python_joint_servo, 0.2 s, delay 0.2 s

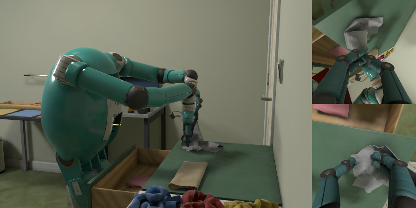R joints 75 24 -63 77 72 -90 -37, 479 -6 858, -1 4 -100, -19 98 4, 40, tips 0 -29 145, 12 28 147, -12 28 147. L joints 57 59 -47 104 -85 56 17, 487 100 958, 18 -66 -73, 82 -30 48, 0, tips 0 2 144, 12 -3 147, -12 0 145. Torso joints 487. Base. Camera 758 -1509 1299, -27 95 -17, 96 27 -1
right.servo_j([1.307, 0.419, -1.098, 1.349, 1.253, -1.574, -0.643])
right.gripper.move(0.040)
right.move_thumb(0.000, -0.029, 0.145)
right.move_index(0.012, 0.028, 0.147)
right.move_middle(-0.012, 0.028, 0.147)
left.servo_j([0.995, 1.037, -0.823, 1.815, -1.480, 0.978, 0.297])
left.gripper.move(0.000)
left.move_thumb(0.000, 0.002, 0.144)
left.move_index(0.012, -0.003, 0.147)
left.move_middle(-0.012, 0.000, 0.145)
torso.move(0.487)
base.move(0.000, 0.000, 0.000)

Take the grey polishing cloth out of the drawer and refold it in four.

right.servo_j([1.293, 0.400, -1.111, 1.327, 1.236, -1.552, -0.648])
right.move_thumb(0.000, -0.029, 0.146)
left.servo_j([0.989, 1.031, -0.828, 1.811, -1.488, 0.971, 0.294])
left.move_thumb(0.000, -0.009, 0.139)
left.move_index(0.012, 0.009, 0.141)
left.move_middle(-0.012, 0.008, 0.142)
